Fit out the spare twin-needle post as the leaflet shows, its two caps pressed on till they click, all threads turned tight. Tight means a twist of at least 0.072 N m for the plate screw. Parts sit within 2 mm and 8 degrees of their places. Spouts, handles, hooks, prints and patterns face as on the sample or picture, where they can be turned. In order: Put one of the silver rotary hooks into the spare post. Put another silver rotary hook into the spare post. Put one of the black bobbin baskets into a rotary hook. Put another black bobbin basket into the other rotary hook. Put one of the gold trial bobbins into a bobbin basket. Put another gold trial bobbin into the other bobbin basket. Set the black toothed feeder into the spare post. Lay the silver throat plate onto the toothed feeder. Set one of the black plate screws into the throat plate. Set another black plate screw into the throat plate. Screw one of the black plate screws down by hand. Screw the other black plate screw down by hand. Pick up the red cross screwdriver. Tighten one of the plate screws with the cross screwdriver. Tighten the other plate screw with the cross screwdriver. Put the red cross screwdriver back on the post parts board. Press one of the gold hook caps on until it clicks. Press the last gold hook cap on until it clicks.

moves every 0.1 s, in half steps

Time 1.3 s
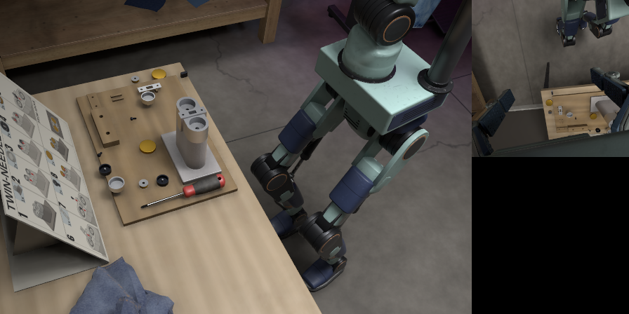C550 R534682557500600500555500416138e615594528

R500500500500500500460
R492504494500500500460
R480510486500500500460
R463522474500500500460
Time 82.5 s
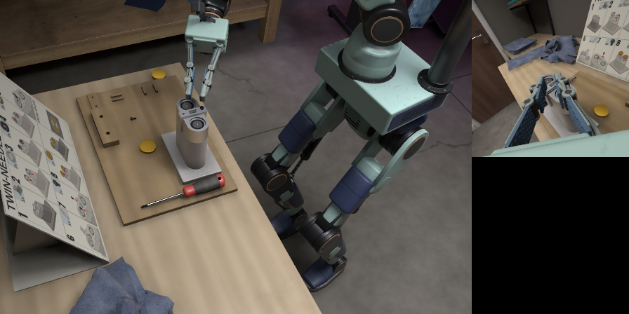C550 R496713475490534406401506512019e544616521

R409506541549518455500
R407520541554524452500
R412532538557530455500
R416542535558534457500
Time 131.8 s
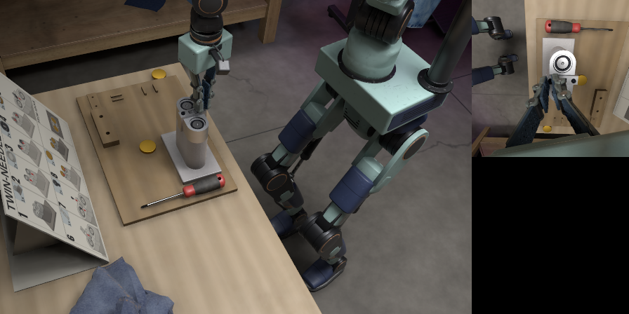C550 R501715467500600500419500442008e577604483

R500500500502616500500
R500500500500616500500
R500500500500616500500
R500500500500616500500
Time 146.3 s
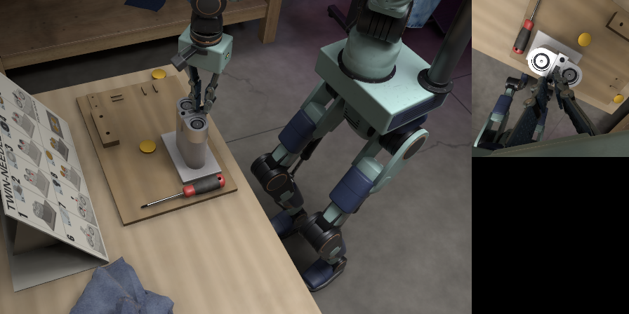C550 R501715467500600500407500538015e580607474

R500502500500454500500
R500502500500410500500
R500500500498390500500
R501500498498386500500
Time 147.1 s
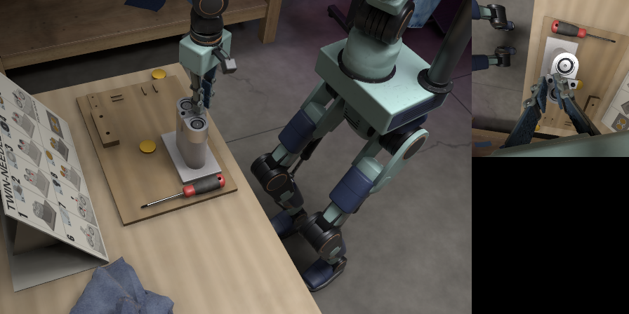C550 R501715467500600500447500415015e576603485

R500502500498384500500
R500500500500384500500e493498514
R502500500500386500500
R500500498500386500500
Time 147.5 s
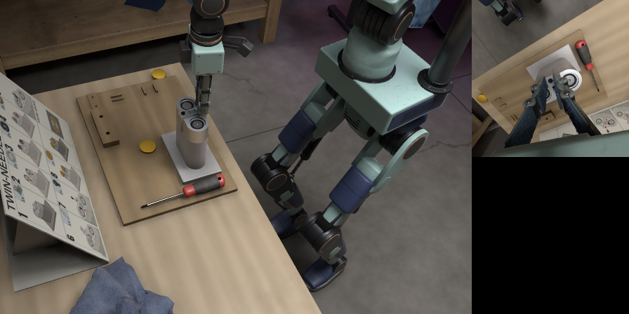C550 R501715467500600500529500404015e575602489

R498500500500386500500
R500500500498386500500
R500500500498386500500
R500500500498386500500
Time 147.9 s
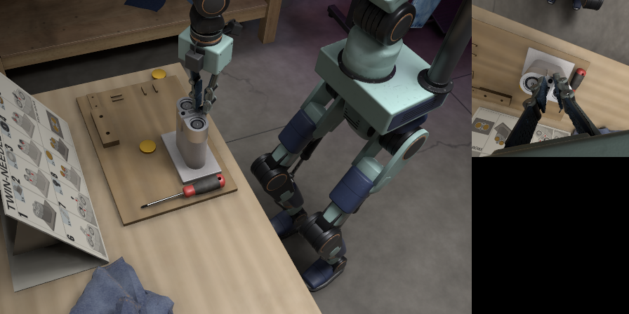C550 R501715467500600500586500449015e573602493

R500500498500384500500
R500502500500386502500
R500502500500388502500
R500502500500386500500
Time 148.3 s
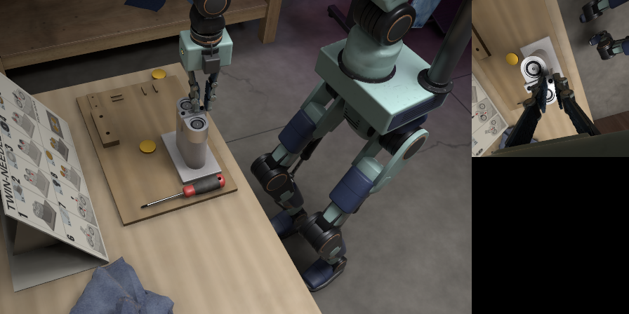C550 R501715467500600500591500542015e571601497

R500502500500386500500
R500502500498384500500e496500509
R502502500498386500500
R500502500500394500500
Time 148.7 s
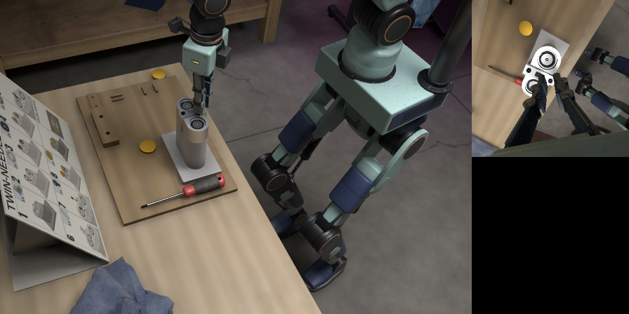C550 R501715467499600499529501596015e570601499

R500502500500432500500
R500500500500476500500
hold
R500500500
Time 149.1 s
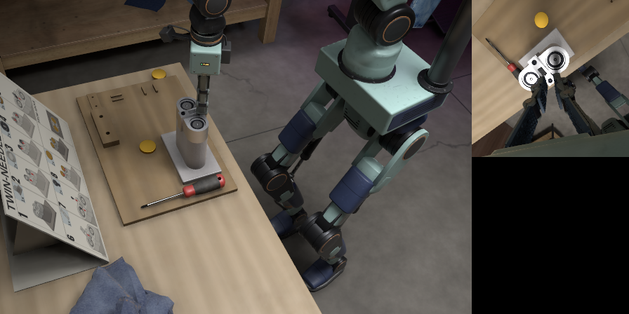C550 R501715467500600500499500600015e569601501

R500500500500502500492
hold
R500500500
hold
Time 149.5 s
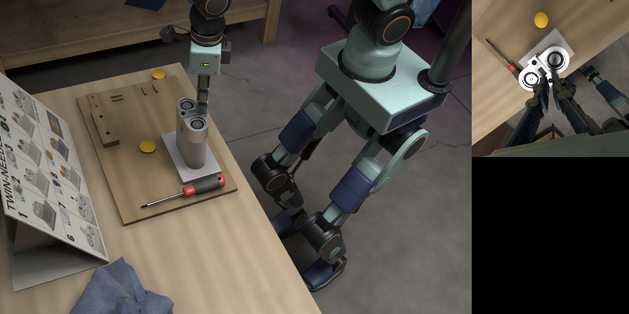C550 R501715467500600500499500600008e570601501

R500500500500508500500
R500500500500546498500
R500500500500590498500
R500500500502610500500
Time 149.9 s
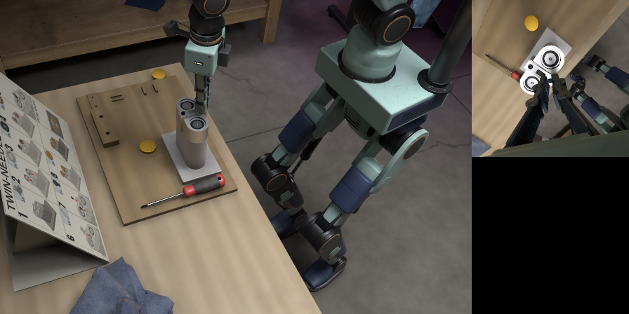C550 R501715467500600499522500597008e570601500

R500500500502614500500
R500500500500614500500
R500500500500616500500
R500500500502616500500
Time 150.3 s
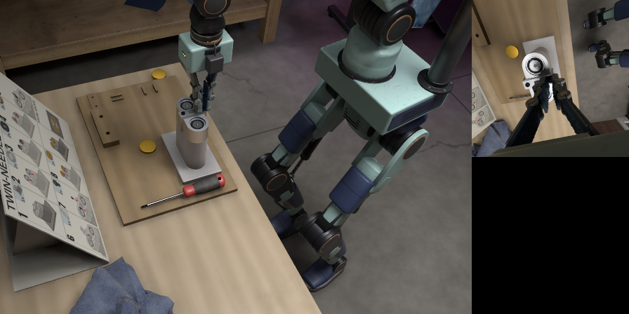C550 R501715467500600499593501538008e571601497

R500500500501614498500
R500500500501614498500
R500500500500616500500
R500500500502614500500e511502477
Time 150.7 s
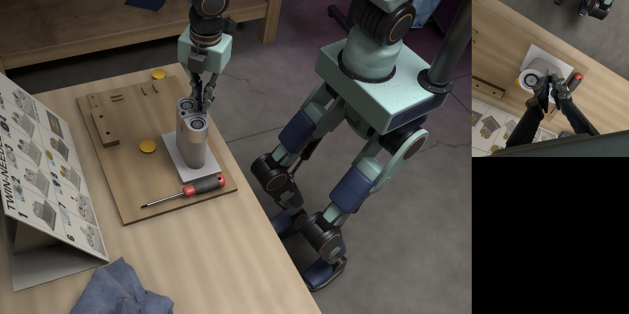C550 R501715467500600500589500455008e573602494

R500500500502614500500
R500500500502616500500
R500500500500614500500
R500500500500614500500
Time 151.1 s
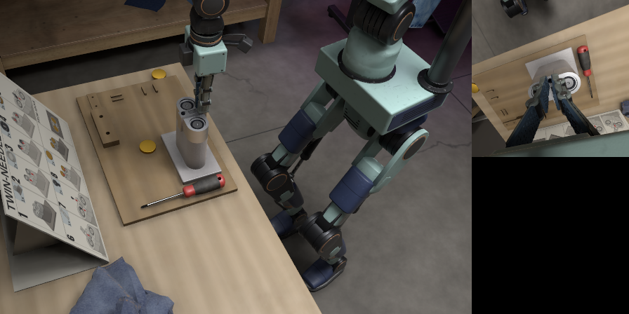C550 R501715467500600500525500403008e574602489

R502500500500614500500
R502500500500614500500
R502500500500616498500
R500500500501614498500e509508469
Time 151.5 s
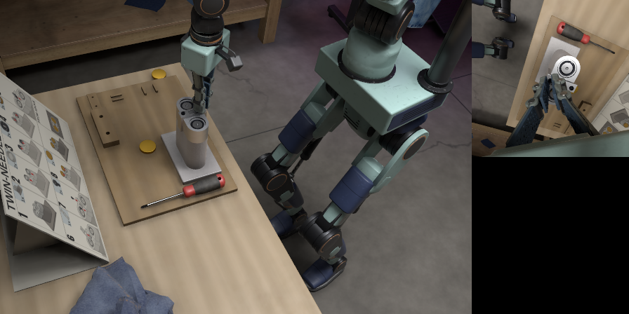C550 R501715467500600499443499418008e576603485

R500500500502614500500
R500500500502614500500
R500500500500614500500
R500500500500614500500
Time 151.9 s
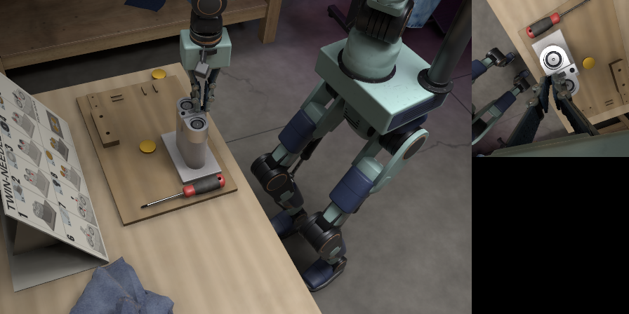C550 R501715467500600500402500478008e578605479

R500500500500606500500
R500500500502566500500
R500500500502524500500
R500500500500504500500
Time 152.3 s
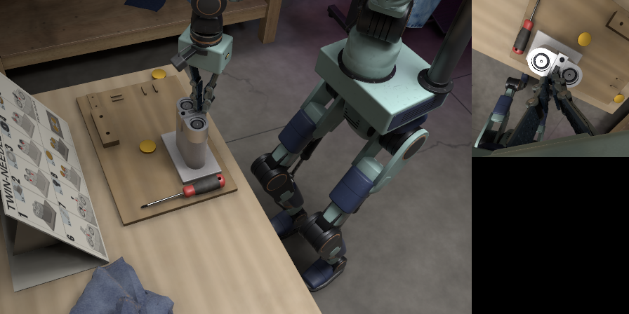C550 R501715467500600500408500539008e580607475

hold
R500500500500500500507
hold
hold
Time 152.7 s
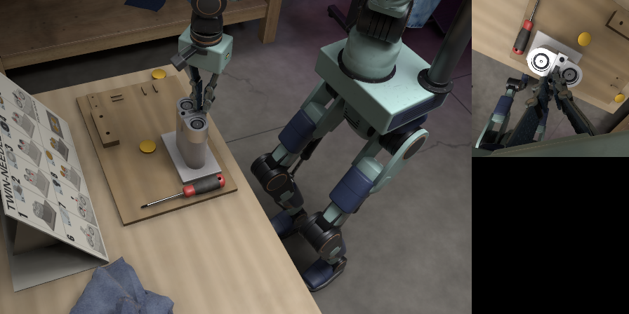C550 R501715467500600500408500539014e580607475

hold
R500502500500492500500
R500502500500452500500
R500502500500410500500
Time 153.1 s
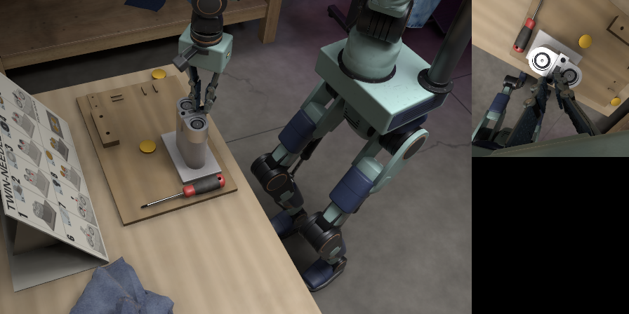C550 R501715467500600500406500533015e579606476

R500500500500390500500e492492525
R500500498500384500500
R500502498500384500500
R500502500498384500500
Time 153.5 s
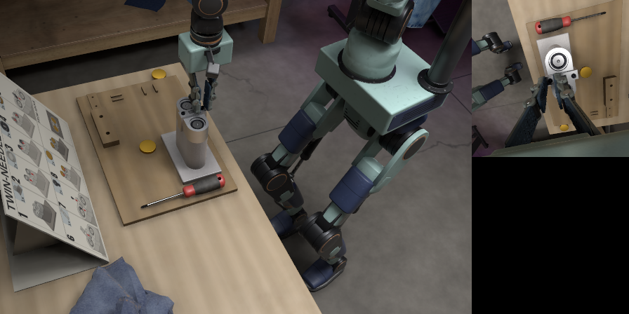C550 R501715467500600500416500445015e577604482

R502500500498386500500
R502500500500386500500
R500502500500386500500
R498502500500386500500
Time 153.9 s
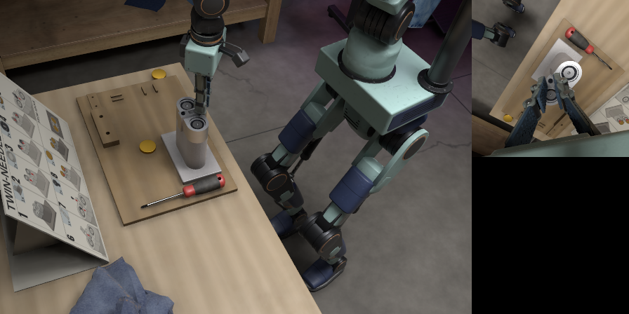C550 R501715467500600500486500401015e575603487

R500500500498384500500
R500500500498386500500
R500500500500386500500
R500500500500386500500
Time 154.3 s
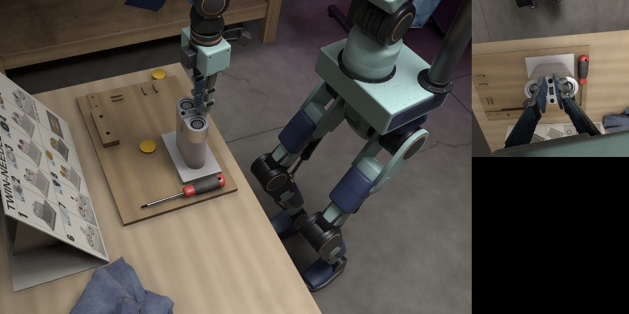C550 R501715467500600500566500425015e573602492

R500500500498386500500
R500500500498386500500e497498511
R500500498500386500500
R500502498500386502500
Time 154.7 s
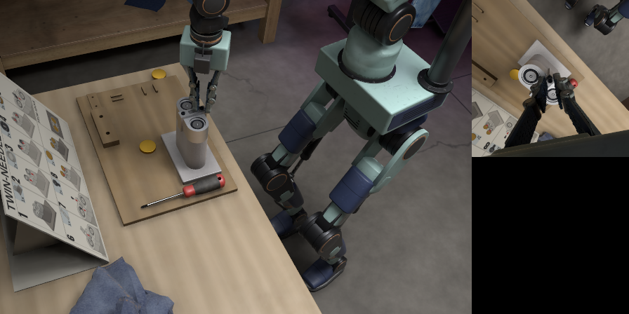C550 R501715467500600500600500499015e572602495

R500502500498384500500
R500502502498384500500
R498502500500386500500
R500502500500386500500
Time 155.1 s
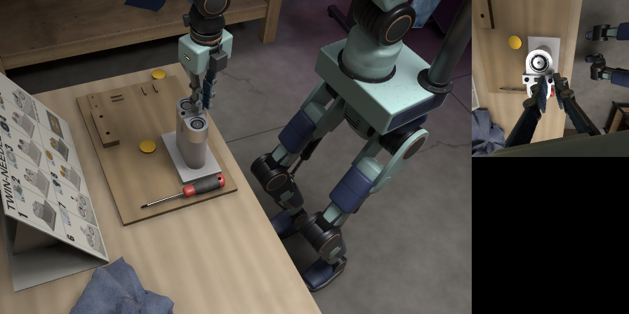C550 R501715467500600500566500575015e570601498

R500502500500386500500
R502502500498394500500
R502502500498432500500
R500500500500474500500
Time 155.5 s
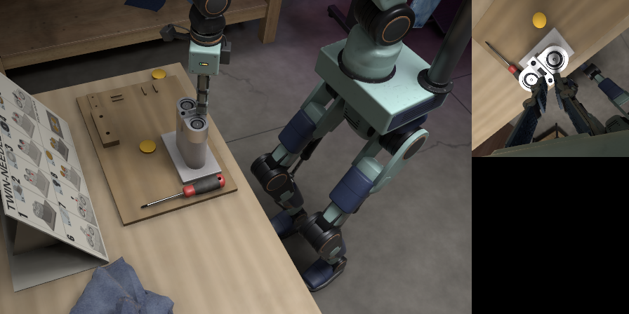C550 R501715467500600499504501600015e569601501

hold
hold
R500500500500502500492
hold
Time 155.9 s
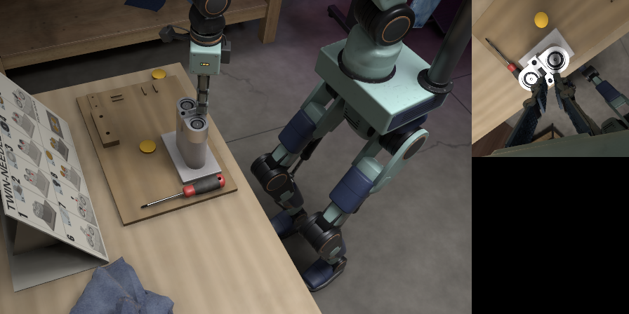C550 R501715467500600500499500600012e569601501

R500502498
hold
R500502500500508500500
R500502500500548500500
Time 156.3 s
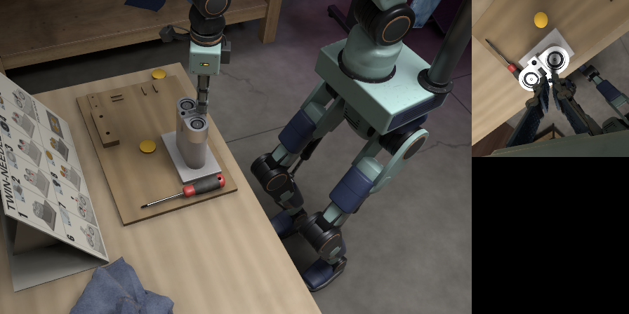C550 R501715467500600500501500600008e569601501

R500502500500590500500
R500502500500612500500
R500502500501616498500e507502478
R500502500501616498500
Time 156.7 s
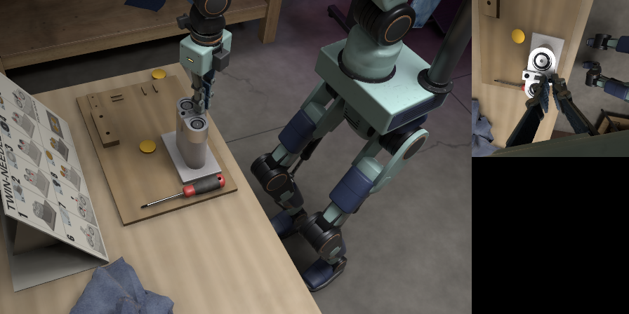C550 R501715467500600500570500572008e570601498

R500502500502616500500
R500502500500616500500
R500502500500616500500
R500502500502614500500
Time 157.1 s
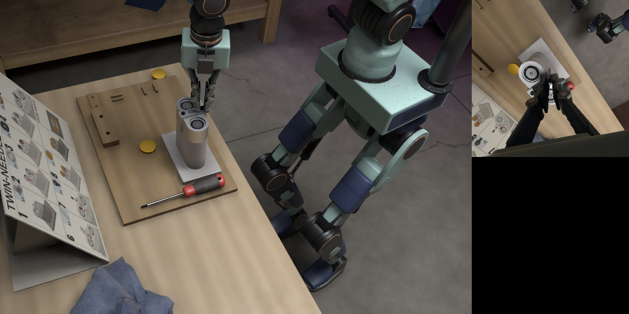C550 R501715467500600499600500504008e572602495

R500502500502616500500
R500502500500618498500
R500502500500616498500
R500500500502614500500
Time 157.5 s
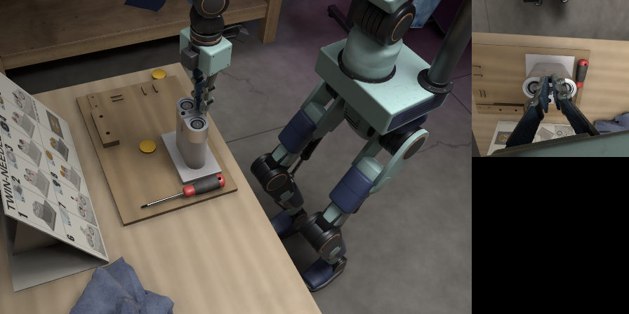C550 R501715467500600499560499420008e573602491

R500500500502614500500e510504475
R500500500500616500500
R500500500500616500500
R500500500500616500500
